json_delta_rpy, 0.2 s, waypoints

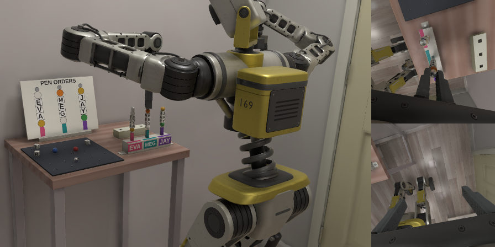R 278 -275 271, 0 0 -100, 0 -100 0, 110. L 373 94 153, 0 0 -100, 90 -44 0, 12. Base. Camera -796 860 501, 75 -60 -28, -61 -79 6

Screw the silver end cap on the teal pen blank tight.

{"left": {"position": {"x": 0.0, "y": 0.0, "z": 0.1}, "rotation": {"roll": 0.0, "pitch": 0.0, "yaw": -26.1}, "grip": 0.08}}
